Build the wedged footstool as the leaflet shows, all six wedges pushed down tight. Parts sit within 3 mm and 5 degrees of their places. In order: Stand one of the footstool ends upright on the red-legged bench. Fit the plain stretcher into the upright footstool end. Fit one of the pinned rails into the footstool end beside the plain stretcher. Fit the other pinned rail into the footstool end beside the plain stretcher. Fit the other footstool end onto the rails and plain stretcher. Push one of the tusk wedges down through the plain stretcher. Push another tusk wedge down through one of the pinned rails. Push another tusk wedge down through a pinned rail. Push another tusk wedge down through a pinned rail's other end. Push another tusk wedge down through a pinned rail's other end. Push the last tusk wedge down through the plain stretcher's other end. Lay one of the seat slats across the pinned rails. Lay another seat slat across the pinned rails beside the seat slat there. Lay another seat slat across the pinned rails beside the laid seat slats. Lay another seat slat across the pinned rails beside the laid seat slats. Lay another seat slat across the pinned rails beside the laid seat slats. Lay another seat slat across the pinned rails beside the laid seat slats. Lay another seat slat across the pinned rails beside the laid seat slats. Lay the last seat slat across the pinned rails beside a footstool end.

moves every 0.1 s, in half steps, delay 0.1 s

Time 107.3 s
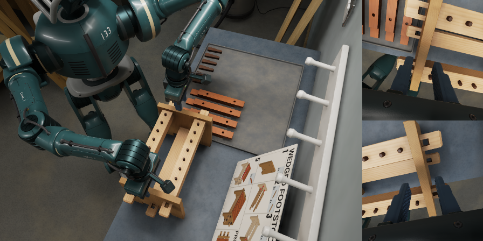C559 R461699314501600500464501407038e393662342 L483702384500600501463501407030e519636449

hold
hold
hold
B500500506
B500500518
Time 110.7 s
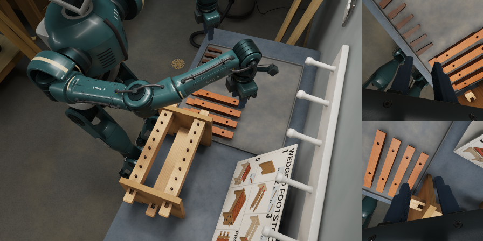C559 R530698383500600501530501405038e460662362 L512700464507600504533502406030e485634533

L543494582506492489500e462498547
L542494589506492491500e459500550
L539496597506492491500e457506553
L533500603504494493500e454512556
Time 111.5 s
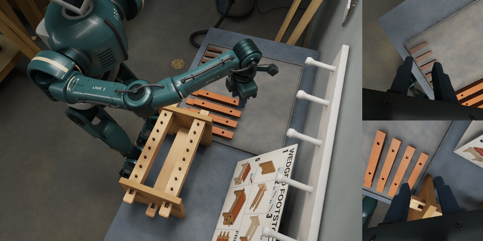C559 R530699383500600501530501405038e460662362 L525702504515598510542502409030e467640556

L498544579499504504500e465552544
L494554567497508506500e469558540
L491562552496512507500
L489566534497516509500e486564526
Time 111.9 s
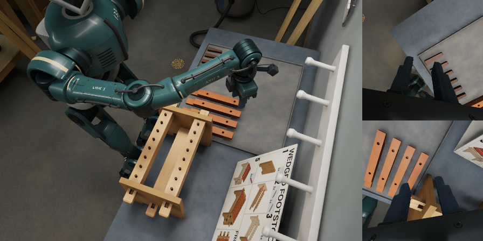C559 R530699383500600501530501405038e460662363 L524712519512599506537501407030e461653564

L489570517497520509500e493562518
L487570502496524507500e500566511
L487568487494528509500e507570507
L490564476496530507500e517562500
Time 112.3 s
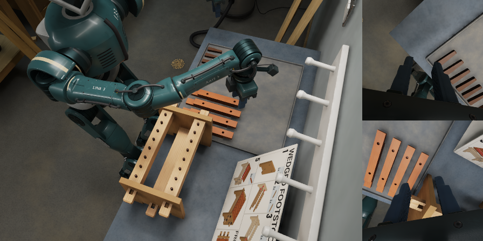C559 R530699383500600501530501405038e460662363 L521727521506600501521500402030e460667567

L493560468497532506500
L494554460497534506500
L495548456499534504500e527550487
L497542455500532503500e530534484
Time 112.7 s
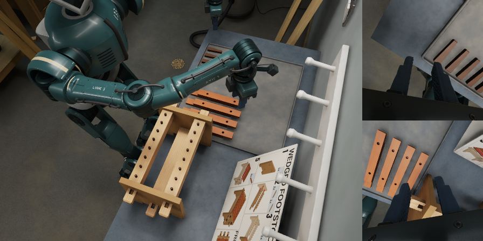C559 R530699383500600501530501405038e460662362 L520739513501600498497498400030e465678565

L498532456500532500500
L498528459501530501500
L497524463501526501500e527518481
L500518469501524501500
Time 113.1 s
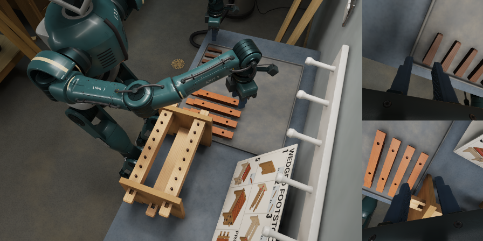C559 R530699383500600501530501405038e460662363 L520746505500600499476499403030e471684561

L500512475501520499500
L498512479501516499500
L498508484501512499500e511500491
L500504489
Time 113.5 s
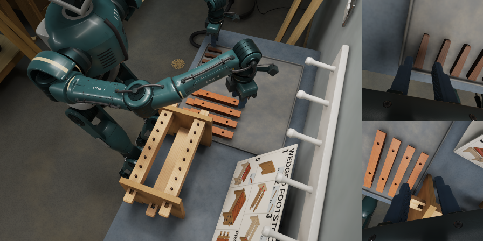C559 R530698383500600501530501405038e460662363 L519748500500600500464500407030e475685558

L501500496500502500500
hold
hold
hold
L507522501
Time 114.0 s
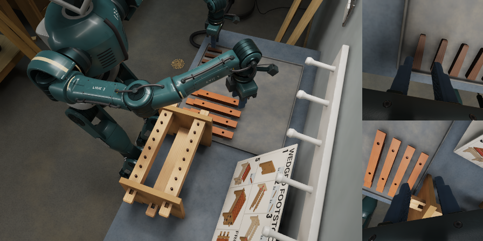C559 R530699383500600501530501405038e460662363 L520748500500600500463500407030e475685558

L513542504
L514550503
L510544501
L506538500
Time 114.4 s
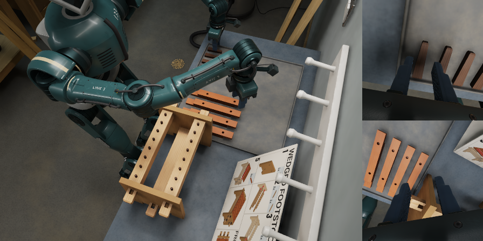C559 R530699383500600501530501405038e460662363 L522756500500600500463500407030e476688556

L501532499
L500518500
hold
hold
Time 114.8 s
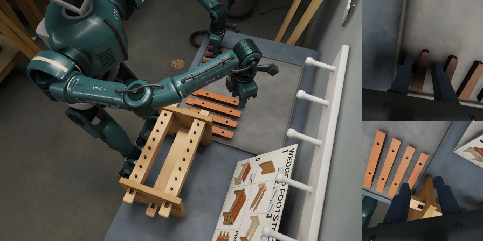C559 R530699383500600501530501405038e460662363 L522761500500600500463500407030e476690556

L500500500
L500500500500500500470
hold
hold
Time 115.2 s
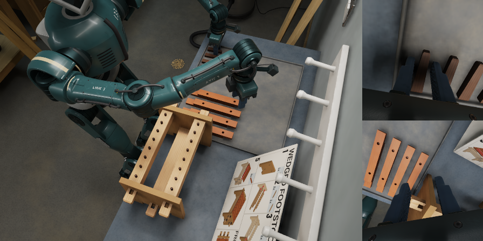C559 R530699383500600501530501405038e460662363 L522761500500600500463500407016e476690556

hold
hold
hold
L500496500
L499468499
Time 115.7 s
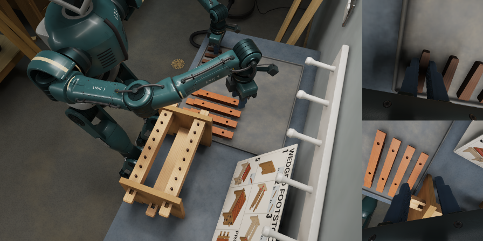C559 R530699383500600501530501405038e460662363 L522761500500600500463500407013e476690556

L497438492
L488428466500496506500
R497498497501498499500 L478434439500492508500
R481490487503484491500 L474448421500488511500
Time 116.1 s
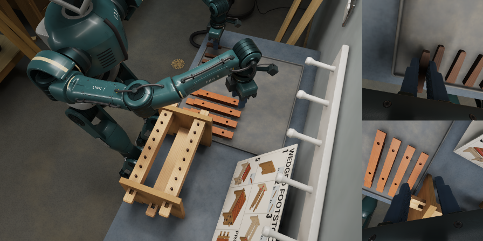C559 R530698383501600501530501405038e460662362 L520748494497600500466499406013e479689554

R460478478504470482500 L472458417500488511500
R443468469507460473500 L468460410499486513500
R435464467510452470500 L467458406499486513500
R430462465508448469500 L465458404500486514500e550512429
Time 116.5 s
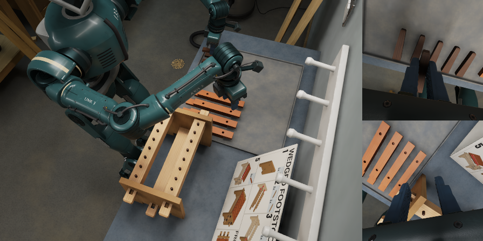C559 R519693377517598507554497416038e448665341 L514739475489599498475496403013e489694542

R428462465508446469500 L465458401500486514500
R428460465510446467500 L465458401499486513500e547492420
R426460467511448469500 L465458401499486513500e545478420
R428460468508448469500 L465458401499484513500e540468422
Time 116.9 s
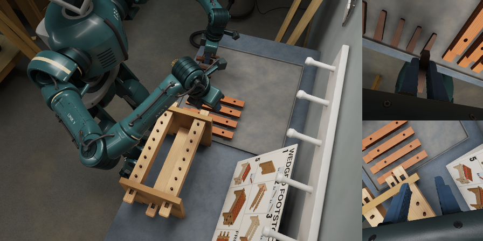C559 R506686371532593521578487438038e434668327 L508732456481598497485494401013e497694529

R430462471508448469500 L465458401499484513500e533476418
R438466478510448470500 L465458401499486513500e526486413
R445472485510448470500 L465458401499486513500e520484414
R455480492508450469500 L465458401499486513500e518466416
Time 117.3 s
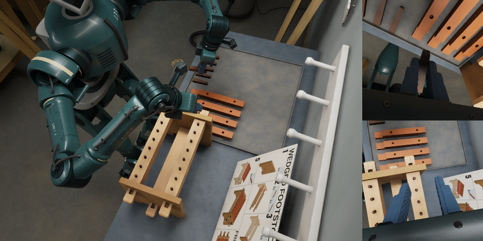C559 R491678365541581542591468473038e412675315 L500722433471595493498492400013e505688507

R460484498508450469500e446520486 L465456401499484513500e512464416
R466488503508450472500 L467456403497484514500
R472490506508452472500 L465454404497482517500
R475494509507452470500 L464448406497478520500
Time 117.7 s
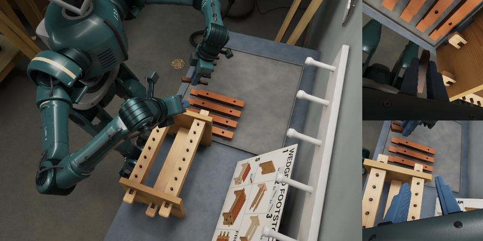C559 R483675365539569561586449503038e403679313 L494712412462592488511492401013e507682489

R473496510507452470500 L464440408497474523500
R472498512508452472500 L465434415499468527500
R473502516508452472500 L465430421497464531500
R483512528507460476500 L470430431497464531500
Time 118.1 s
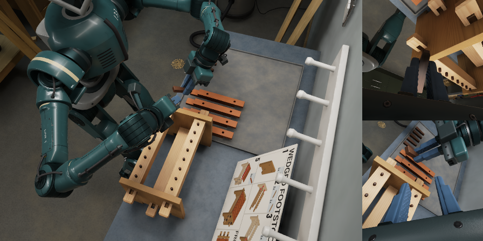C559 R478675367530559575571434524038e401683313 L487701395451585479531495405013e505679477

R493522544505472483500e511518506 L474434444499466530500
R503530554501484490500 L483456463499476521500
R510532552 L493480485
R510524535500498500500
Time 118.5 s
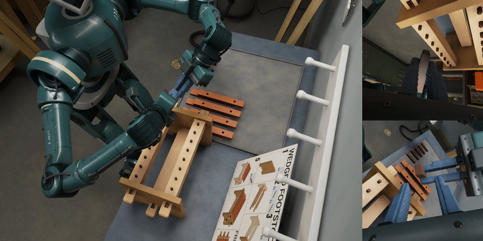C559 R478680378522554581557426534038e403688315 L483689385442575467550500414013e503677470

R504510516
L499500501500500500500
hold
hold
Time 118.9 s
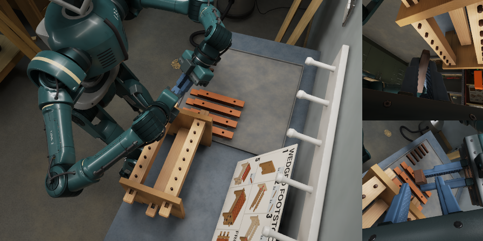C559 R478681380521554581558426534038e404689315 L483689385442574467550500414013e503677470

R496498501500502500500
R487496504501506501462
R486498506
L500500500
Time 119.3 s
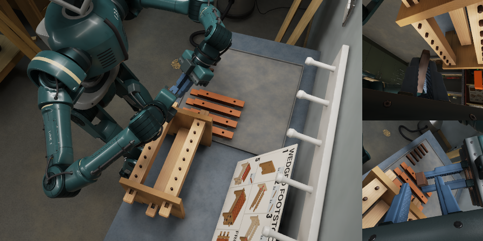C559 R476681380523554581559426532028e402689315 L483689385442575467550500414013e503677470

hold
hold
R500500500
hold
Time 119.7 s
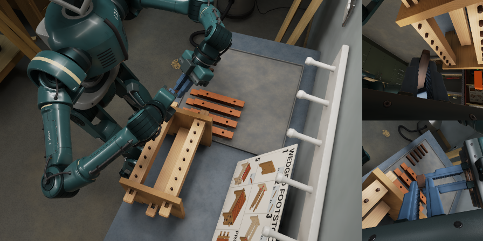C559 R476681381523554581559426532011e402689315 L483689385442575467550500414013e503677470

hold
L500500500500500500517
hold
hold
hold
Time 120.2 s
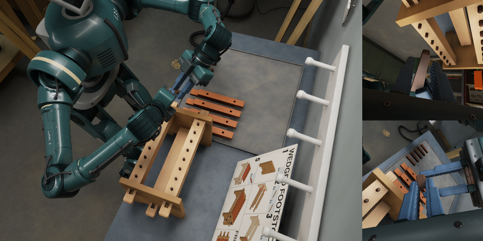C559 R476681381523554581559426532011e402689315 L483689385442575467550500414030e503677470

R493494496500502500500 L507502504
R474474480 L526510517
R460464461501506504500 L541518535499504496500
R457476433500516511500 L540532556500512489500
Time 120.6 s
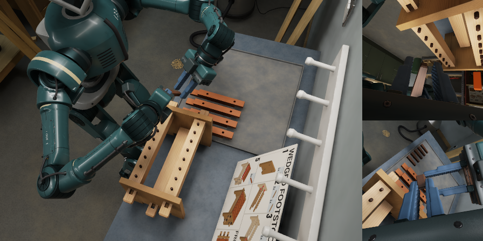C559 R472677376525554581560426531011e397687313 L488691389443575467549499413030e504678474

R462496410500526520500e416468491 L529542570501520482500
R468512396502532524500e414466497 L521548576501522479500e512514559
R472520391500536525500 L519550580501524479500e510510561
R474524390499536527500 L521550579501524479500
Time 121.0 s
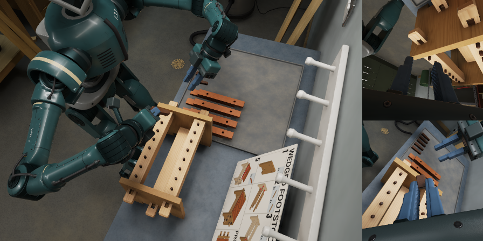C559 R465677359532557576574435517011e384682312 L492699402449582474538495407030e506680482

R474524390499536527500 L521548579503524480500
R472522389500536525500 L521548579503524480500
R472524389500536525500 L521548579501526479500
R471522390500534525500 L522548578501526479500
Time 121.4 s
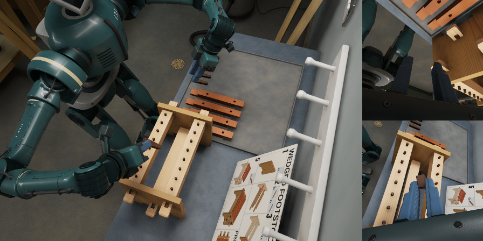C559 R459682332540564565588452493011e369675314 L496711421459590485517491402030e507684499

R471524390500534525500 L521548576503524477500
R471524390499534524500 L521548576503524477500
R474530396500532523500 L521548576501524479500
R479548415500526520500 L520552573501524479500
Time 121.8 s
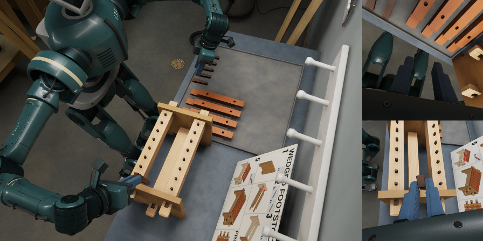C559 R453687309543571555590468471011e368674314 L500721438472596492497491400030e504687512

R487568442499520516500 L516558569503524477500
R494584475 L510566561503526477500e481508554
R500590497 L506574551503526477500
R504594507500500500500 L500580540501524479500
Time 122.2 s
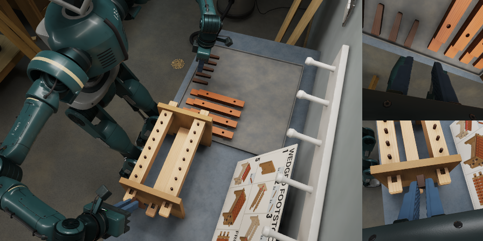C559 R451704302543574551589474463011e366674315 L502735451487599498478495403030e500690525

R506590508 L495578528501522482500
R503584508 L492570517501518484500
R501570507 L492554509501514487500
R501540504 L496528501500508492500
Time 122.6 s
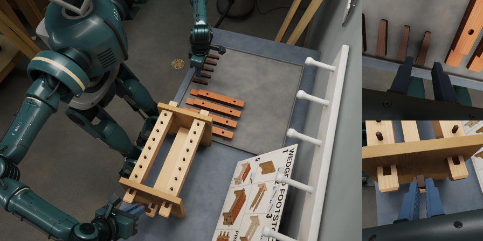C559 R452721304543574552589474463011e365675315 L501749455499600500464500407030e497695529

hold
L500500500
hold
R500502503 L501506499
R503508514 L511522494
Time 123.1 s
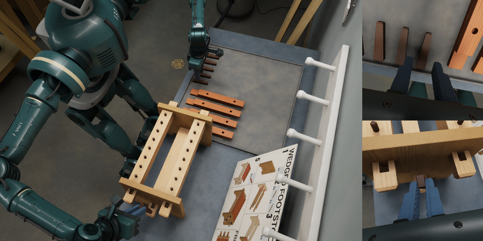C559 R452723304543574551589474463011e365675315 L500750455500600500463500407030e497695529

R506516525 L517536491
R509520531 L515540490500498500500
R506520528 L510536493
R503518517 L506532497
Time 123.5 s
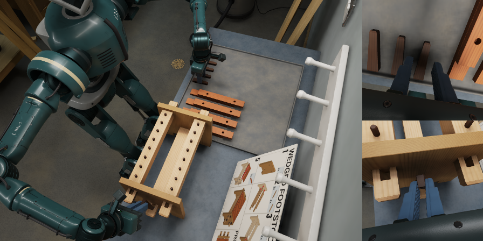C559 R453726309543574551589474463011e364674316 L503758454500600500463500407030e497698527

R500514506 L501526499
R499508501500500503500
R497504500501500507500 L500504500
R504502499506498517500
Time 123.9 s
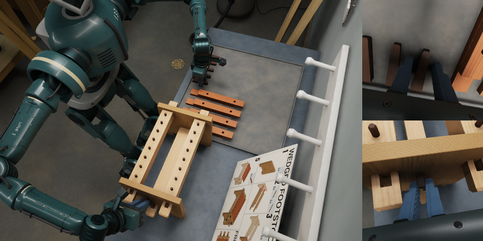C559 R453729311542575551589475463011e364675315 L504762454500600500463500407030e496700527

R510502496510498524500
R513504496512498528500e555540490
R511506497510498524500
R510508498507498518500
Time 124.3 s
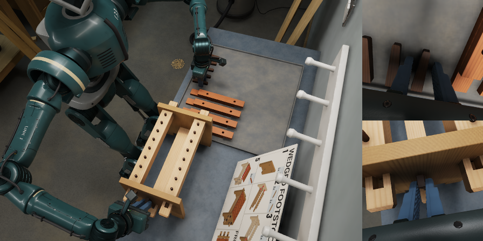C559 R455729310529577557593493463011e375683313 L504762454500600500463500407030e496700527

R507510499503500511500
R504504499501500504500
hold
R500498500500500500500
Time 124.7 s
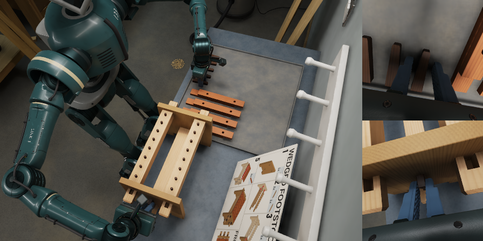C559 R457730309523577559593500463011e378685313 L504762454500600500463500407030e496700527

R500500500
R500506500
R501526501
R501540501
R501538501
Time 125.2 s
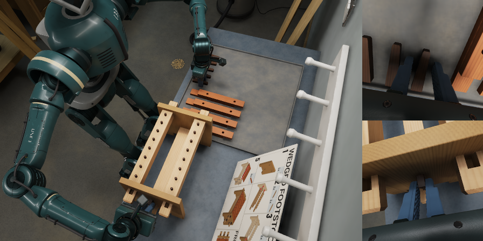C559 R457734310523577559593500463011e379686313 L504762454500600500463500407030e496700527

R500530503
R500524503
R500518503
R500512503
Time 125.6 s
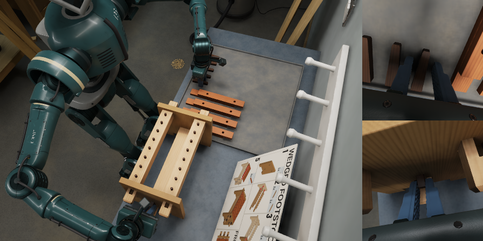C559 R457739310523577559593500463011e379688314 L504762454500600500463500407030e496700527

hold
hold
R500500500500500500500
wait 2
L500500500
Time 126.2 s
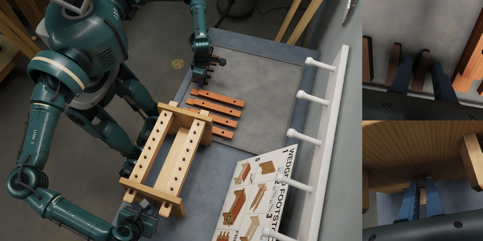C559 R457740310524577559593500463011e379688314 L504762454500600500463500407030e496700527

hold
R500500500500500500515 L500500500500500500470
hold
hold
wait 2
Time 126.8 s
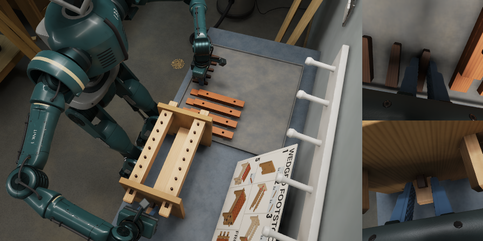C559 R457740310524577560593500463026e379688314 L504762454500600500463500407013e496700527

hold
R497488492 L499482499
R491466477499500501500 L499450496
R488436472 L496424482500496506500
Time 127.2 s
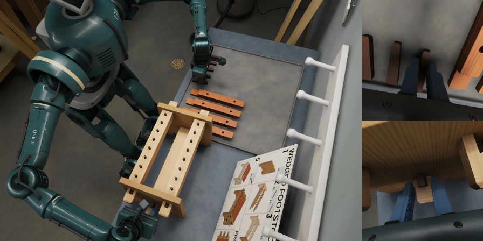C559 R456737308523577559593500463026e379687313 L504757453500600500463500407013e497698527

R491410477 L487416459500488511500
R496396484 L481418437500482517500
R496390487 L477424421500478520500
R497390494501500499500 L474428413499476521500
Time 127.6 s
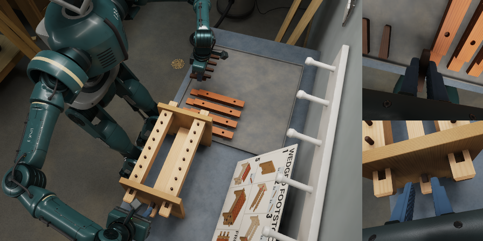C559 R454716304523577559593500463026e380683313 L500740441490599499475496403013e502695515

R500390503501496496500 L472428411497474523500e520478414
R509404528498488487500 L474426410497474523500
R520424562496480476500 L475426411497476523500
R528446589494472469500 L472428411499476524500e508464418
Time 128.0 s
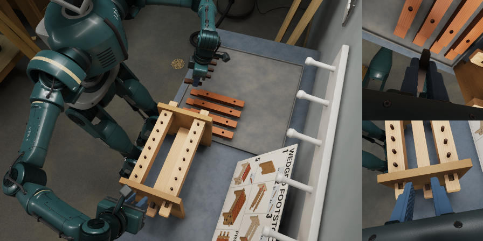C559 R456696310526576559595491470026e381679312 L495725422474596494494492400013e506690496

R531456600493468465500e482492502 L472426411499474524500e505452424
R531460603493468462500 L472424411499470524500e498460428
R529460604494468460500 L469422414496468527500e492472431
R528460606494466460500 L468420418497464531500e490476439
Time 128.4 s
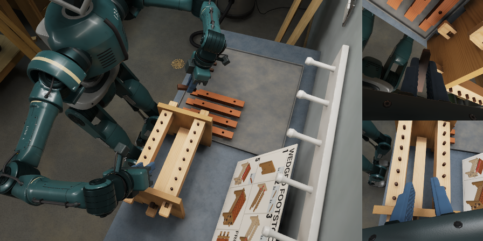C559 R462687331531572562593465494026e378678313 L490709403459590486517492402013e505682480

R526460604494466460500 L468418421497460534500e490476448
R525456606494466458500 L470420428497460534500
R524456604494464458500 L473426439496464533500
R522458603494466460512 L480446458497472525500
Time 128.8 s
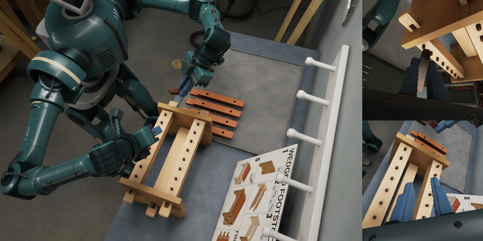C559 R467678353535566566578440518026e383680312 L484692387445578471545498411013e503678471

R524466602494468463500 L491476480
R525482592495476470500 L497494494
R525504575498486482500
R523522559498492490500 L500502500500500500500
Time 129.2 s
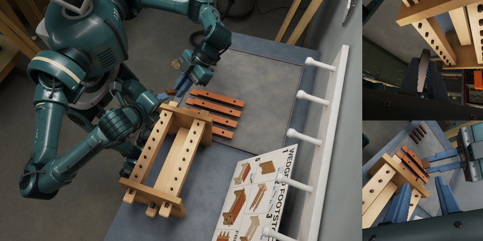C559 R472675372537561570559427533038e393683313 L483689385443575467550500414013e503677470

R523532551 L500502500
R517528537
R509516517
hold
